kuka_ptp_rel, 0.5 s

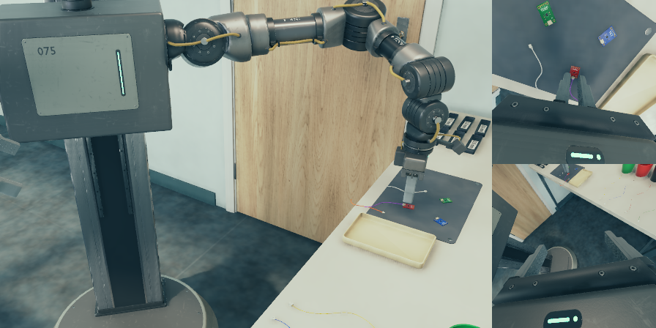R joints 91 38 -66 104 -65 36 -105, 482 -78 293, -20 78 -59, 98 20 -8, 110. L joints 19 96 -37 87 -73 7 -38, 302 704 32, 0 -1 -100, 83 -55 0, 15. Torso joints 668. Camera 1181 144 645, -86 17 -48, 19 98 0

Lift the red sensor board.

R: PTP_REL {A1 0.00, A2 -0.02, A3 -0.02, A4 -0.06, A5 -0.01, A6 0.01, A7 -0.03}
L: PTP_REL {A1 -0.34, A2 -1.05, A3 -0.14, A4 -0.98, A5 0.45, A6 -0.65, A7 -0.55}
